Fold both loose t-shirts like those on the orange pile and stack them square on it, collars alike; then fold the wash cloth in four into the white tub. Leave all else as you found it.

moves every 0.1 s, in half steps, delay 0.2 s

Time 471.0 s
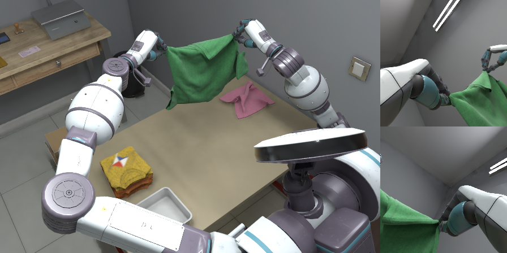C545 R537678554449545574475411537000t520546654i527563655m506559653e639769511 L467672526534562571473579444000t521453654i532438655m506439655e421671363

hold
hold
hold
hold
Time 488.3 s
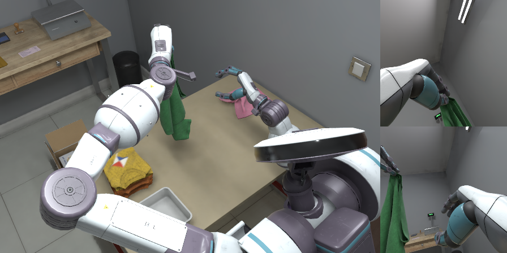C545 R517722532412528538509432572055t522520653i530596654m505595654e611824457 L471660523491545589505589455000t520453654i532439654m506438655e424662360

R465508473480508523500e438514447
R463510472480506523500e441514447
R461508472481506521500e443510450
R454508484486504515500e461502475
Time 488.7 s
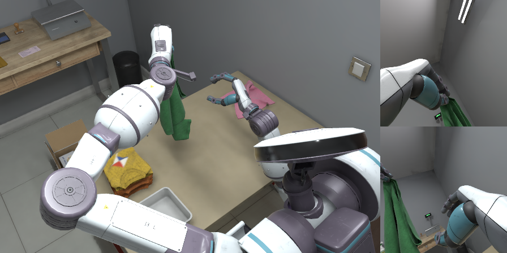C545 R510723526410519539524446581055t522520653i530596654m505595654e598828446 L471660523491545589505589455000t520453654i532439654m506438655e424662360

R446508496e483494506
R443510510499502502500e504488540
R447508515e516484556
R467504513500500500500e514486543
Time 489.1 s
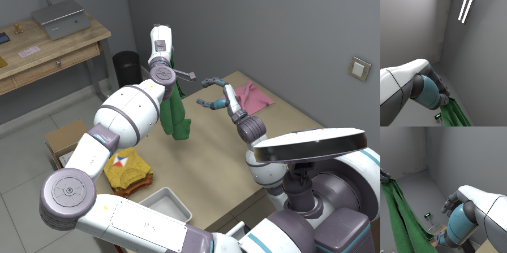C545 R499725524410515541530453583055t522520653i530596654m505595654e593827446 L471660523491545589505589455000t520453654i532439654m506438655e424662360

Re508494518
hold
hold
hold
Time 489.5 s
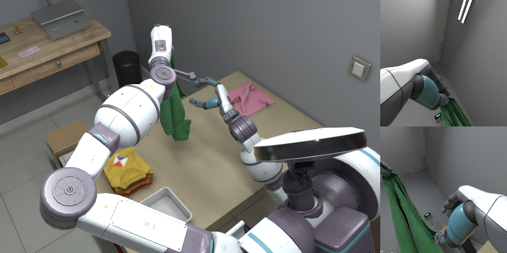C545 R495725526410515541530453583055t522520653i530596654m505595654e595825451 L471660523491545589505589455000t520453654i532439654m506438655e424662360

hold
hold
R502502501
hold
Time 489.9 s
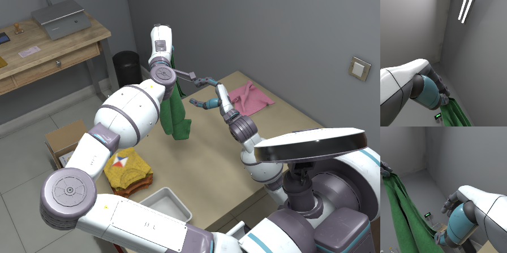C545 R495725526410515541530453583055t522520653i530596654m505595654e595825452 L471660523491545589505589455000t520453654i532439654m506438655e424662360

R500500500
hold
hold
hold
hold
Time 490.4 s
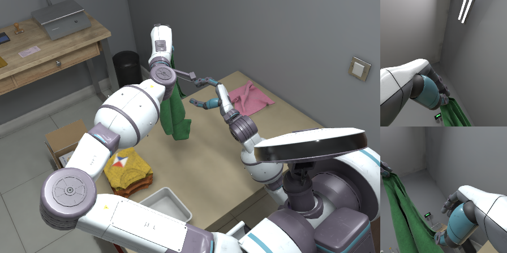C545 R495725526410515541530453583055t522520653i530596654m505595654e595825452 L471660523491545589505589455000t520453654i532439654m506438655e424662360

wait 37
R487504502e509494517
R474510505e517488533
R463512511e517484542
R462510513e511484541
R464506514e501484533
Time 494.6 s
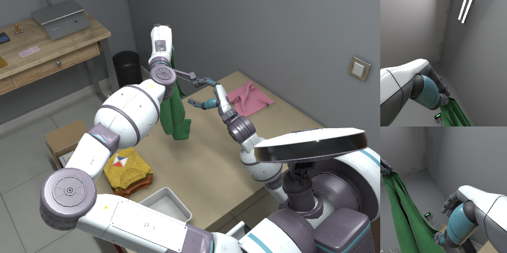C545 R491726527410515541530453583055t522520653i530596654m505595654e597824457 L471660523491545589505589455000t520453654i532439654m506438655e424662360

R471502513e500484532
R480500511e499488525
R486498508
hold
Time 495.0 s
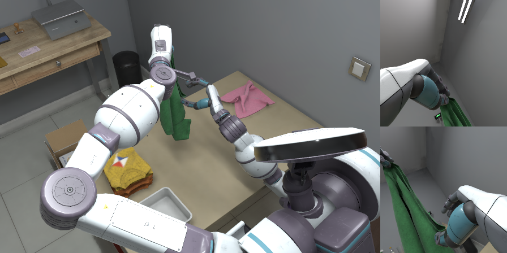C545 R485727530410515541530453583055t522520653i530596654m505595654e597821463 L471660523491545589505589455000t520453654i532439654m506438655e424662360

hold
hold
hold
hold
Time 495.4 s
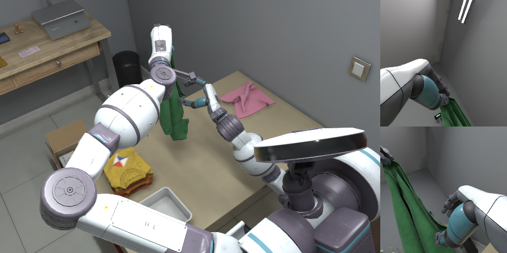C545 R483727530410515541530453583055t522520653i530596654m505595654e597820464 L471660523491545589505589455000t520453654i532439654m506438655e424662360

hold
hold
hold
hold
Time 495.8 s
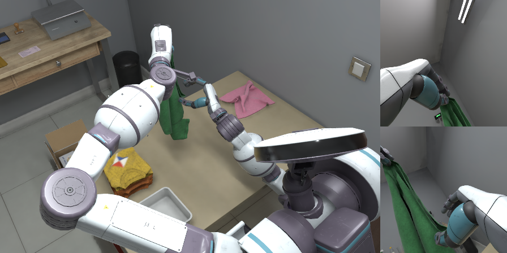C545 R483727530410515541530453583055t522520653i530596654m505595654e597820464 L471660523491545589505589455000t520453654i532439654m506438655e424662360

hold
hold
hold
hold
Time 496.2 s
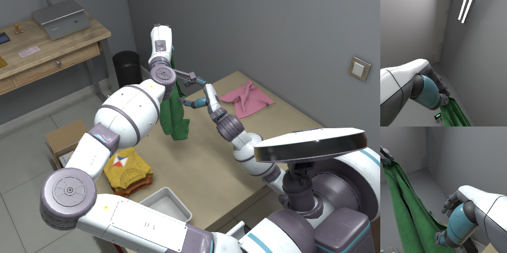C545 R483727530410515541530453583055t522520653i530596654m505595654e597820464 L471660523491545589505589455000t520453654i532439654m506438655e424662360

Rt500501500i500499500m500499500
Rt500504500i500495500m500496500
hold
Rt499504500i500495500m500496500
Rt499504500i500495500m500496500
Ri500495500m500496500
Rt500503500i500495500m500496500
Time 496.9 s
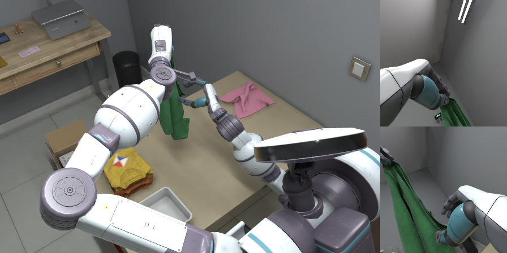C545 R483727530410515541530453583045t521525653i530589654m505590654e597820464 L471660523491545589505589455000t520453654i532439654m506438655e424662360

Rt500503500i500495500m500496500
Rt500504500i500495500m500496500
Ri500495500m500496500
Rt500504500i500495500m500496500
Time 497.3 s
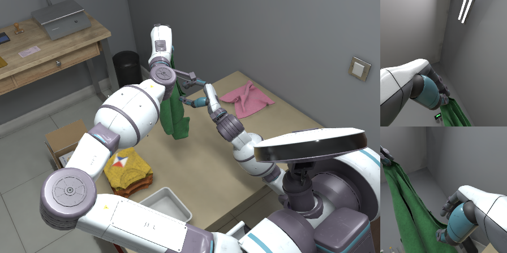C545 R483727530410515541530453583035t521528653i530583655m506585654e597820464 L471660523491545589505589455000t520453654i532439654m506438655e424662360

Rt500504500i500495500m500496500
Rt500504500i500495500m500496500
Rt500504500i500495500m500496500
Rt500504500i500495500m500496500
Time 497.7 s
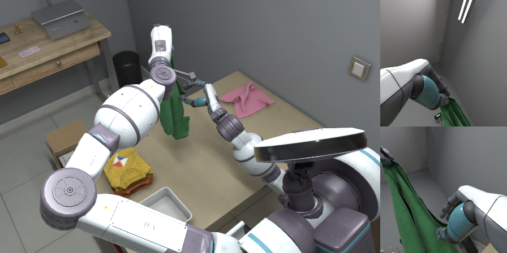C545 R483727530410515541530453583025t521533653i530577655m506580654e597820464 L471660523491545589505589455000t520453654i532439654m506438655e424662360

Rt500504500i500495500m500496500
Rt500504500i500495500m500496500
Rt500504500i500495500m500496500
Rt500504500i500495500m500496500
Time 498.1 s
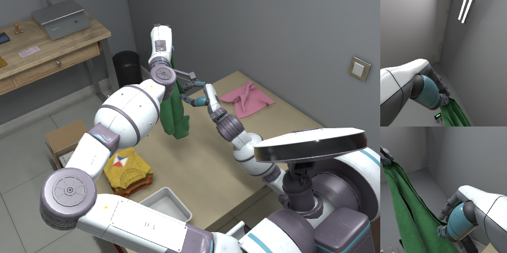C545 R483727530410515541530453583015t522537653i530571655m506575654e597820464 L471660523491545589505589455000t520453654i532439654m506438655e424662360

Rt500504500i500494500m500496500
Rt500504500i500494500m500495500
Rt500504500i500494499m500495500
Rt500505500m500495500
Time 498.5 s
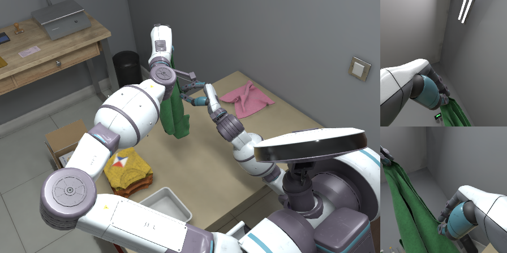C545 R483727530410515541530453583005t522542653i530565655m506570654e597820464 L471660523491545589505589455000t520453654i532439654m506438655e424662360

Rt500505500m500495500
Rt500506500m500495500
Rt500507499m500495500
Rt501511497i499491497m501497499
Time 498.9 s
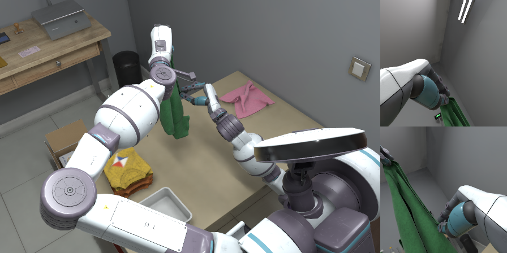C545 R483727530410515541530453583000t522544654i530564655m505564655e597820464 L471660523491545589505589455000t520453654i532439654m506438655e424662360

Rt502522493i499484494m501494497
Rt503530488i498478491m501492495
hold
hold
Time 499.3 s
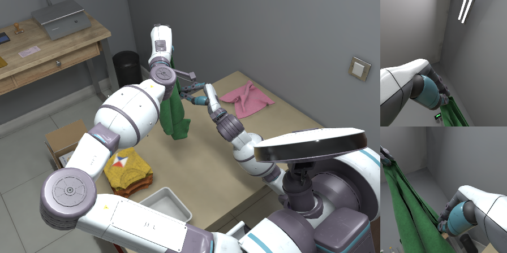C545 R483727530410515541530453583000t521547654i531561654m506561654e597820464 L471660523491545589505589455000t520453654i532439654m506438655e424662360

Ri497487494
hold
hold
hold
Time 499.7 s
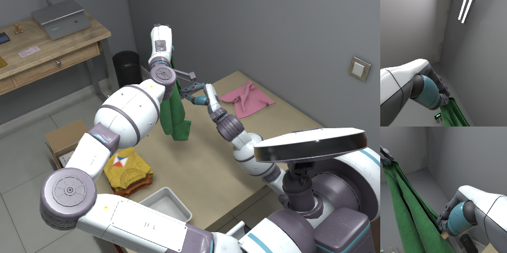C545 R483727530410515541530453583000t520549653i531557653m506562654e597820464 L471660523491545589505589455000t520453654i532439654m506438655e424662360

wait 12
R502498501
R514496508505500496500 L499506495500502500500
R527494521510500492500 L498510492
R540490531514500485500e567476551 L498516487500502500500
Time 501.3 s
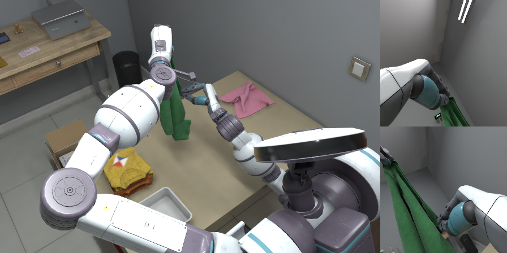C545 R484727531410515541529453583000t520549653i531557653m506562654e598820465 L471660523491545589505589455000t520453654i532439654m506438655e424662360

R547486539517500482500e580468561 L499518486500502500500
R552482542520500482500e587460565 L500522484500502500500
R551482544521502480500e588456563 L502526480500504500500
R547476542521502480500e586448562 L505526480
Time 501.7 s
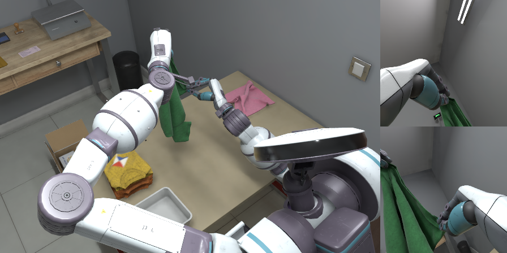C545 R494725539412521543523439576000t520549653i531557653m506562654e613814476 L470664520492545589504589455000t520453654i532439654m506438655e422666357

R544476540519500479500 L505528480500502500500
R539474537519500479500 L511528481498502499500e494510487
R535472535521500480500 L514530480498504499500e494512487
R528472531521502480500 L517530480e492514486
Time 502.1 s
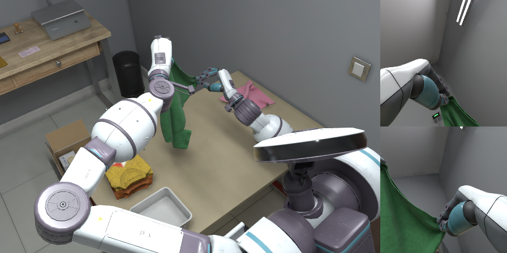C545 R503720547416527548513426566000t520549653i531557653m506562654e630803488 L472670516494545589503589455000t520453654i532439654m506438655e420670354

R523472528522502478500 L515534479500502500500e492520490
R519468527522500478500 L519532479500504500500e491518488
R518462529521500480500 L521534480
R513460529519500479500 L528536480500504500500
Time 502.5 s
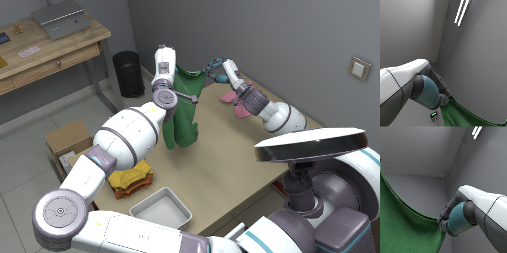C545 R508714554421532553502415553000t520549653i531557653m506562654e643790497 L475676511496545589502589455000t520453654i532439654m506438655e418673352

R510458527519500479500 L531538479
R508454526521502480500 L534538478500502500500e495516501
R505454526521502480500 L537540477500502500500e496510502
R504452525520500482500 L541538478500504500500
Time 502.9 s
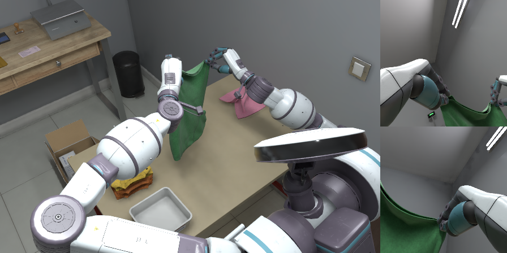C545 R511707559426535558490410542000t520549653i531557653m506562654e650775505 L481683507498545589502589455000t520453654i532439654m506438655e417678352

R501454522517500482500 L540536479
R497462517515500483500 L533532483
R495468513513500487500 L526524487499502502500
R498482508 L516514493
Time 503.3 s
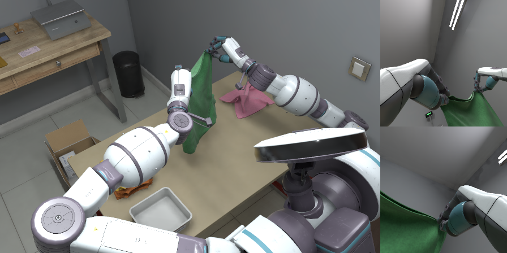C545 R512698564432536564478407529000t520549653i531557653m506562654e653761511 L489691502499545589501589455000t520453654i532439654m506438655e416681353

hold
hold
hold
hold
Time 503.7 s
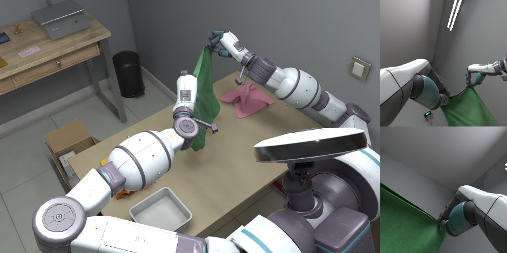C545 R511695566433537565474407526000t519549653i531557653m506562654e654758512 L492693501500545589500589455000t520453654i532439654m506438655e416682354

hold
hold
hold
hold
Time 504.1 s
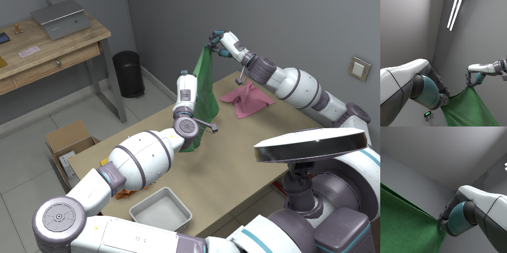C545 R511695566433537565474407526000t519549653i531557653m506562654e654758512 L492693501500545589500589455000t520453654i532439654m506438655e416682354

hold
hold
hold
hold
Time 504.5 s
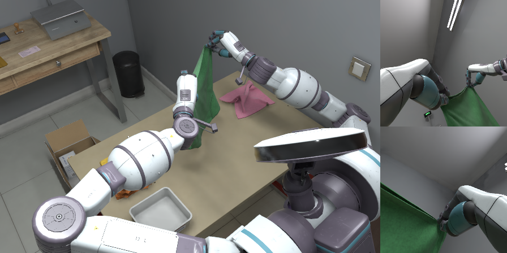C545 R511695566433536565474407526000t519549653i531557653m506562654e654758512 L492693501500545589500589455000t520453654i532439654m506438655e416682354

hold
hold
hold
hold
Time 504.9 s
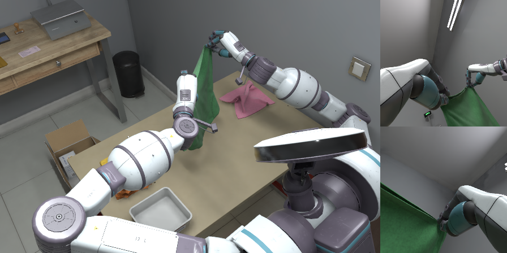C545 R511695566433537565474407526000t519549653i531557653m506562654e654758512 L492693501500545589500589455000t520453654i532439654m506438655e416682354

hold
hold
hold
hold
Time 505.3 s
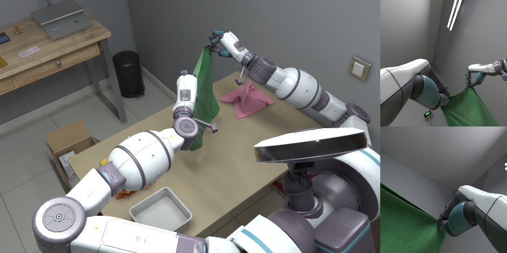C545 R511695566433537565474407526000t519549653i531557653m506562654e654758512 L492693501500545589500589455000t520453654i532439654m506438655e416682354

hold
hold
hold
hold
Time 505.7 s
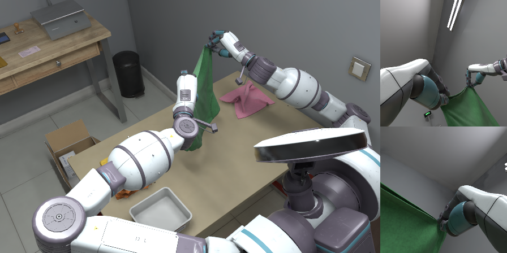C545 R511695566433537565474407526000t519549653i531557653m506562654e654758512 L492693501500545589500589455000t520453654i532439654m506438655e416682354

hold
hold
hold
hold
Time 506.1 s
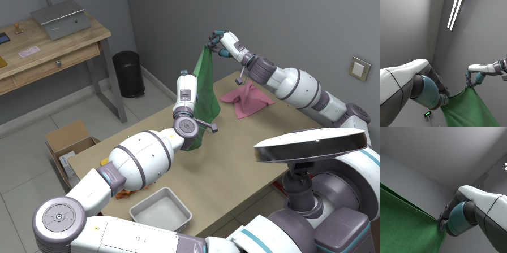C545 R511695566433537565474407526000t519549653i531557653m506562654e654758512 L492693501500545589500589455000t520453654i532439654m506438655e416682354

hold
hold
hold
hold
hold
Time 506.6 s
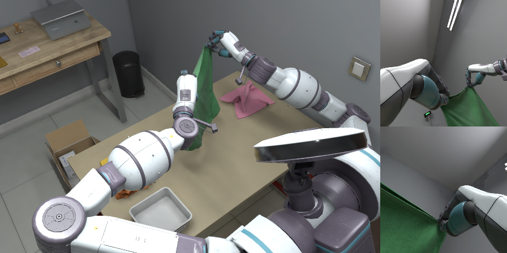C545 R511695566433537565474407526000t519549653i531557653m506562654e654758512 L492693501500545589500589455000t520453654i532439654m506438655e416682354

hold
hold
hold
hold
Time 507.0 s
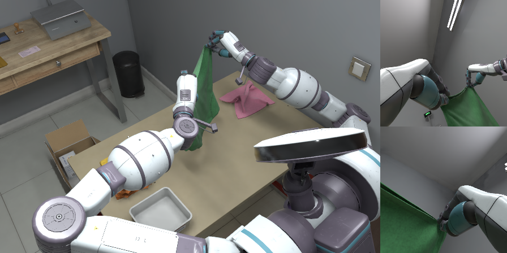C545 R511695566433536565474407526000t519549653i531557653m506562654e654758512 L492693501500545589500589455000t520453654i532439654m506438655e416682354

hold
hold
hold
hold
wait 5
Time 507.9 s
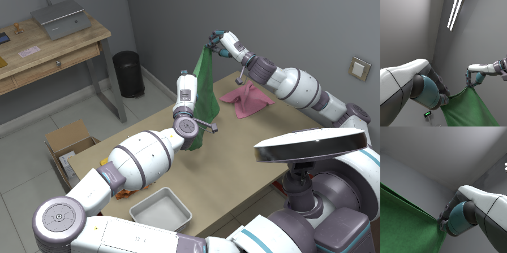C545 R511695566433536565474407526000t519549653i531557653m506562654e654758512 L492693501500545589500589455000t520453654i532439654m506438655e416682354

hold
hold
hold
hold
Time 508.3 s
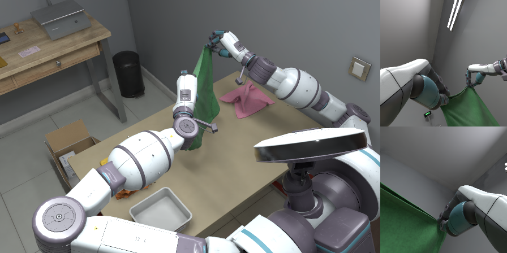C545 R511695566433536565474407526000t519549653i531557653m506562654e654758512 L492693501500545589500589455000t520453654i532439654m506438655e416682354

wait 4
Re494510499
Re478532494
Re464552490
Re454560487
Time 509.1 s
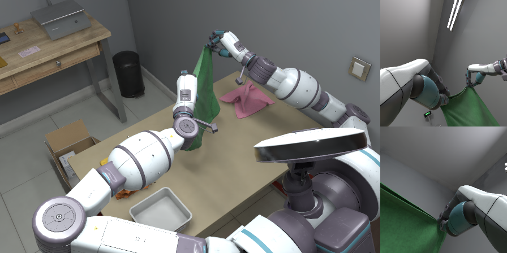C545 R511694566433536565474407526000t519549653i531557653m506562654e652761511 L492693501500545589500589455000t520453654i532439654m506438655e416682354

R499500502e451560485
Re447558483
Re446558482
Re441558482
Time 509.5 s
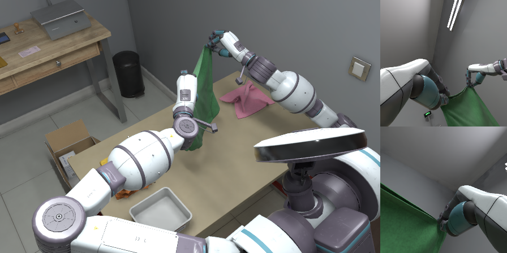C545 R511694566433537565474407526000t519549653i531557653m506562654e642773509 L492693501500545589500589455000t520453654i532439654m506438655e416681354

R500500500e438556480
Re434554478
Re432552474
R500500500e427548474
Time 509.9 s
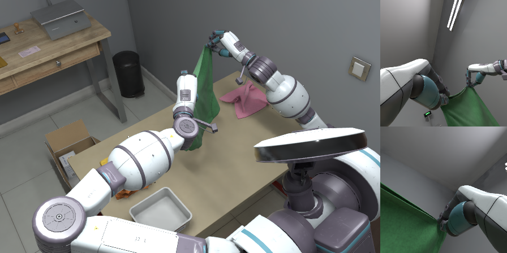C545 R511694566433537564474407526000t519549653i531557653m506562654e630784505 L492693501500545589500589455000t520453654i532439654m506438655e416682354

Re424546472
Re428540472
hold
hold
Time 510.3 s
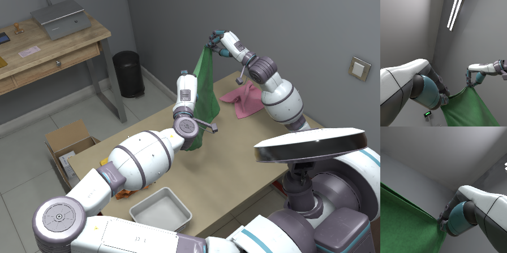C545 R511694566433537564474407526000t519549653i531557653m506562654e615793499 L492693501500545589500589455000t520453654i532439654m506438655e416681354

hold
hold
hold
R507500504 L512500503e505490512
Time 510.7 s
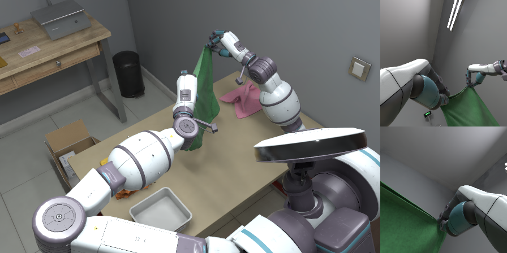C545 R511694566433537564474407526000t519549653i531557653m506562654e614794499 L492693501500545589500589455000t520453654i532439654m506438655e416682354

R516500509502502501500 L526500506498500499500e507482523
R523500516 L541500510e511482537
R527502518500502500500 L548502512e513482545
R531502518 L553502513e516478551
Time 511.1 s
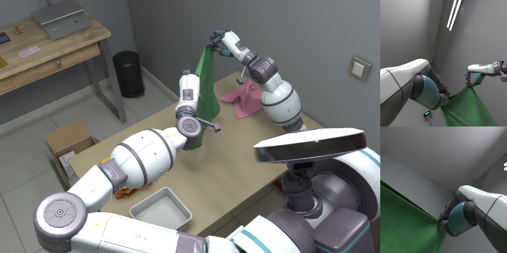C545 R514694567433536565474407525000t519549653i531557653m506562654e616794498 L496693502500546589500589454000t520453654i532439654m506438655e417679358

R531504518500502500500 L559502514497500501500
R534502520 L564502514
R534504520500502500500 L565504515497500501500e525478564
R534506520 L565504515e529478566
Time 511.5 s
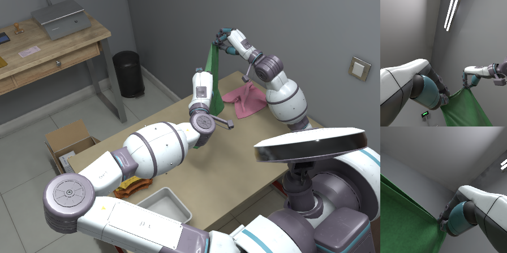C545 R520695571434536566475407526000t519549653i531557653m506562654e622793498 L508694505500547588500588453000t520453654i532439654m506438655e421675370

R534506520500502500500 L565504515498500499500e530478564
R534504520500502500500 L564506514498500499500e531482565
R533508519 L563508516497500501500e532482563
R534506518500502500500 L563506516497500501500e535482562
